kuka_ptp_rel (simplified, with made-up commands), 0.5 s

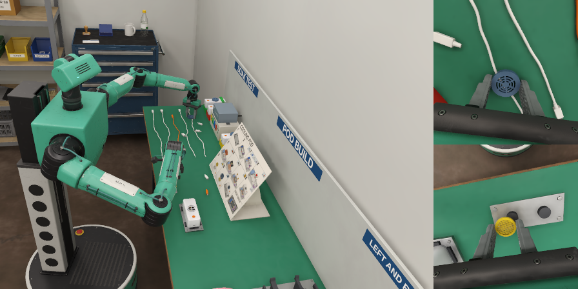R joints 72 15 -84 105 73 -96 75, 475 37 35, 0 -1 -100, -24 97 -1, 33. L joints 82 76 -99 55 -82 76 -134, 512 785 12, -1 -1 -100, -93 37 0, 44. Torso joints 573. Base. Camera 588 -1340 1167, 5 84 -54, 100 1 10

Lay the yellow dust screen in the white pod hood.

R: PTP_REL {A1 4.16, A2 13.00, A3 6.53, A4 0.92, A5 6.64, A6 -2.89, A7 -12.35}
R: GRIP(30.1)
L: PTP_REL {A1 -0.04, A2 -0.04, A3 0.00, A4 -0.12, A5 0.06, A6 -0.01, A7 -0.09}
L: GRIP(34.6)
